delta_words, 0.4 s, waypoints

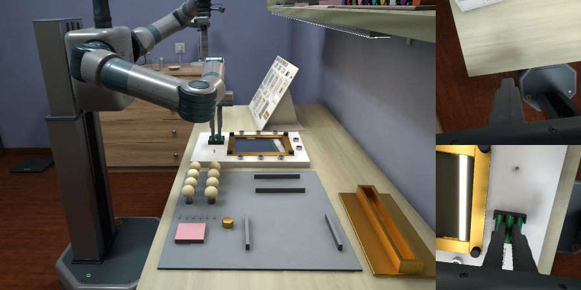R -19 460 1303, -1 100 0, -100 -1 8, 13. L -65 210 1752, 0 100 0, -5 0 -100, 0. Base. Camera 512, -1 36 93, 100 3 0

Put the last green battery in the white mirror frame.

R down 1 tipaway 0 open 15 L right 0 tipaway 0 open 1 B500500500
